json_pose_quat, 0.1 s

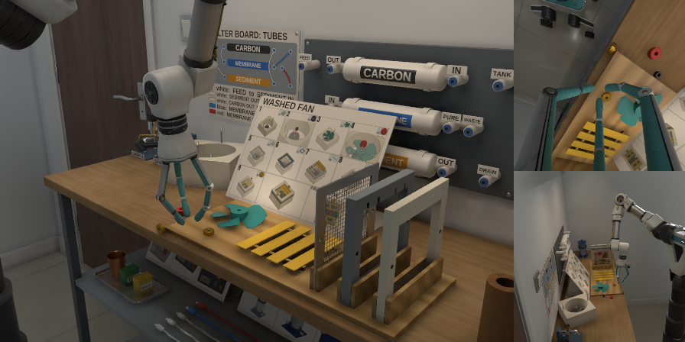R 255 -396 67, 12 -4 -99, 94 -31 13, 26, tips 0 -19 200, 17 10 200, -16 9 199. Base. Camera -600 -951 513, 86 39 -32, 41 -91 -1
{"arm": {"position": [0.255, -0.396, 0.067], "rotation": [0.051, 0.807, 0.587, 0.039], "gripper": 0.026, "thumb": [0.000, -0.019, 0.200], "index": [0.017, 0.010, 0.200], "middle": [-0.016, 0.009, 0.199]}, "base": [0.000, 0.000, 0.000]}

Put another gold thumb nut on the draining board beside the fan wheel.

{"arm": {"position": [0.256, -0.396, 0.067], "rotation": [0.056, 0.808, 0.586, 0.039], "index": [0.017, 0.010, 0.199], "middle": [-0.017, 0.009, 0.199]}}
